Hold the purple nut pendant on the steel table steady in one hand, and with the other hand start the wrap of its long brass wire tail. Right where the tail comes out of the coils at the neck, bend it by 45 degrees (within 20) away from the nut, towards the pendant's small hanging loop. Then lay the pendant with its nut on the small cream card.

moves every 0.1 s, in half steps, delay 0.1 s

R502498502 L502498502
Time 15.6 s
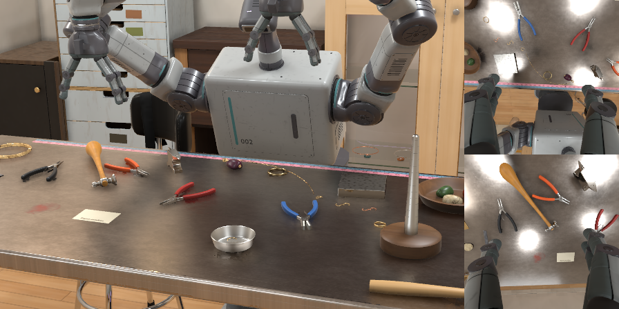C518 R419599677500600500594500466126t500425646i512574647m488574647e403572767 L525576658500600500406500534126t500575645i512426647m488426647e602561693

hold
R502496502
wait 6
R506498503 L502500502500502500500
R523506506500492500500t500506500i500494500m500494500 L502512498500510500500
R547516509500484500500t500512500i500489500m500489500 L503528494500520500500
R571526513500476500500t500511500i500489500m500489500 L503536492500526500500
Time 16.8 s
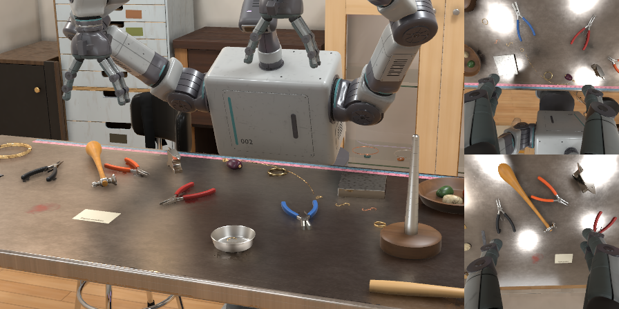C518 R422600678500600500595500469124t500429646i512570647m488570647e403572768 L525578657500600500408500539126t500575645i512426647m488426647e602561692

R587532515500470498500t500509499i500490499m500490499 L503538492500528502500
R597536516500466498500t500507500i500489500m500489500 L503538492500528500500
R599538517500466498500t500506500i500489500m500489500e500514474 L503538492500528500500
R599536517500466498500t500506500i500488500m500488500e502512472 L503538492500528500500
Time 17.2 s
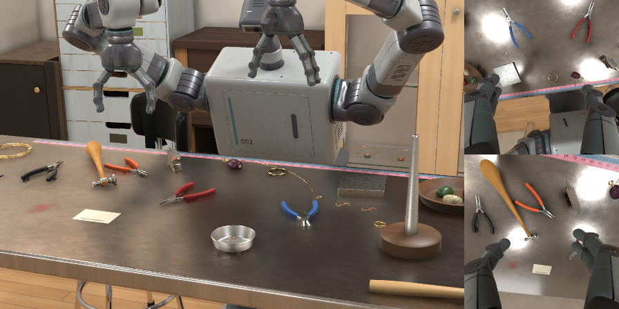C518 R440608680500600500600500490098t500441646i512556647m488556647e402574767 L525586655500600500417500556126t500575645i512426647m488426647e605565689

R597538516500466498500t500506500i500489498m500489498e508506471 L503538492500528500500
R598538519500464498500t500507499i500489493m500489493e515500470 L503538492500528500500
R598538519500464498500t500508499i500488487m500488487e519498466 L501538494500528500500
R597536516500466498500t500509498i500488486m500488486e522498463 L501538492500528502500
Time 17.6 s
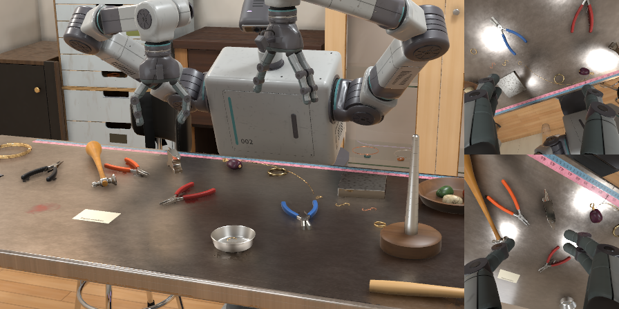C518 R460616684501600501599499516075t500449645i512541643m488541643e404575762 L526595653501600500431500572126t500575645i512426647m488426647e607569686

R597536516500466498500t500509495i500491491m500491491e524498461 L501538492500526502500
R599538517500466498500t500509492i500496496m500496496e529500454 L503538492500528500500
R597536516500466498500t500510488i500498499m500498499e531502452 L503538492500528500500
R591534516501468496500t500512491i500497499m500497499e533502454 L501536494500526500500
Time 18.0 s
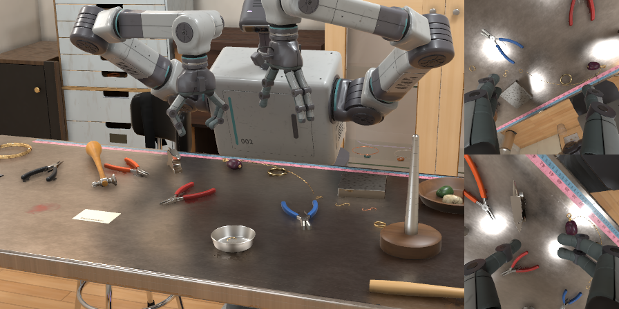C518 R480624687501600502592498540053t500461639i512530631m488530631e409573754 L526603651500600500447500585126t500575645i512426647m488426647e610573683

R582532516501470496500t500513498i500492497m500492497e535502457 L501538494500526500500
R567526514498476498500t500498501i500499500m500499500 L501534494500526500500
R551520512498482498500t500498497 L501530494500524500500
R529508506500490500500t500498495i500504501m500504501 L500518498498514500500
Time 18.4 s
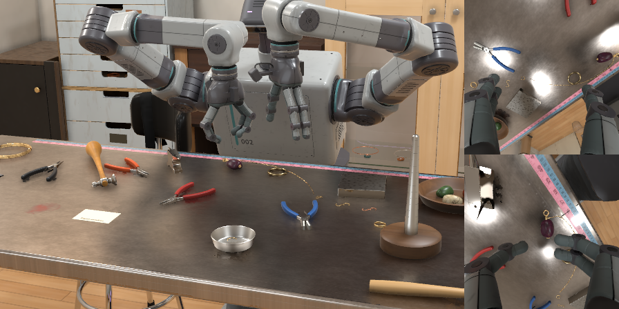C518 R496631689502600502582497557040t500469634i512526630m488526630e416573746 L526612649500600501464500593126t500575645i512426647m488426647e611578681

Rt500501498i500501500m500501500
Rt500506499i500494498m500494498
Rt500501500i500501500m500501500
Rt500500499
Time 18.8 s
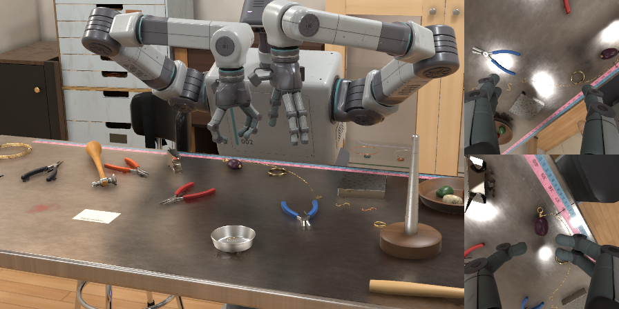C518 R499632690502600502580497559037t500471630i512526630m488526630e418573743 L526613649500600500467500595126t500575645i512426647m488426647e612579680

hold
L499496504
R497496504 L497494504
hold
L499496504
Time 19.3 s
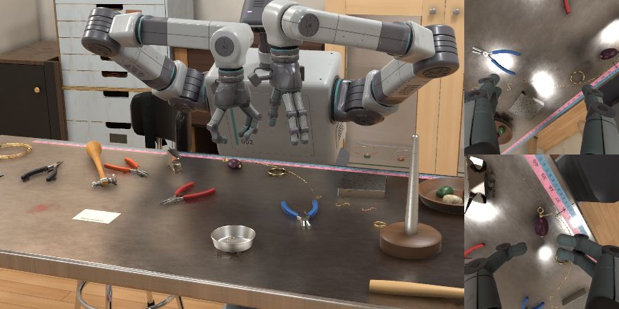C518 R499632690502600502580497559042t500470629i512529630m488529630e418573743 L526613649500600500467500594126t500575645i512426647m488426647e612579680

hold
hold
R499518506
R497540510
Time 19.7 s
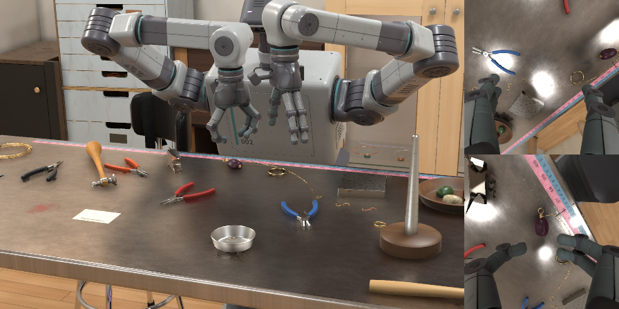C518 R499632690502600502580497559042t500470629i512529630m488529630e418573744 L526613649500600500467500594126t500575645i512426647m488426647e612579680

R497552510500498498500e489518492
R497552508e491516493
R499546506e495514491
R499540504
